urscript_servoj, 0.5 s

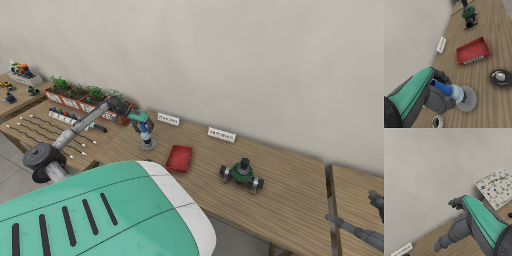R joints 6 45 52 138 -105 67 -114, 441 -331 315, 61 70 -37, 79 -54 28, 96, tips 15 -12 123, 21 106 124, 4 106 125, -13 107 122, -28 104 102. L joints 101 97 -82 94 117 -72 -49, 449 481 112, 1 1 -100, -73 69 0, 35, tips 14 -22 124, 23 -72 125, 6 -72 125, -10 -42 56, -22 -41 51. Torso joints 193. Base. Camera 80 -144 748, 57 46 -68, 60 -80 -4
servoj([0.1074, 0.7844, 0.9003, 2.4127, -1.8412, 1.1614, -1.9931]) # right
rq_move(0) # right
set_thumb([0.015, -0.012, 0.123]) # right
set_index([0.021, 0.106, 0.124]) # right
set_middle([0.004, 0.106, 0.125]) # right
set_ring([-0.013, 0.107, 0.122]) # right
set_little([-0.028, 0.104, 0.102]) # right
servoj([1.7695, 1.6894, -1.4388, 1.6360, 2.0449, -1.2563, -0.8564]) # left
rq_move(162) # left
set_thumb([0.014, -0.022, 0.124]) # left
set_index([0.023, -0.072, 0.125]) # left
set_middle([0.006, -0.072, 0.125]) # left
set_ring([-0.010, -0.042, 0.056]) # left
set_little([-0.022, -0.041, 0.051]) # left
set_torso([0.193])
set_base([0.000, 0.000, 0.0000])

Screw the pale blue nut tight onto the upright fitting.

servoj([0.1056, 0.7818, 0.9010, 2.4148, -1.8416, 1.1617, -1.9942]) # right
servoj([1.8119, 1.3145, -1.4886, 1.1500, 2.1592, -1.8854, -1.7971]) # left
rq_move(201) # left
set_thumb([0.015, -0.034, 0.121]) # left
set_index([0.023, -0.066, 0.123]) # left
set_middle([0.006, -0.065, 0.123]) # left
set_ring([-0.011, -0.042, 0.056]) # left
set_little([-0.021, -0.042, 0.051]) # left
set_base([0.000, 0.000, 0.0002])
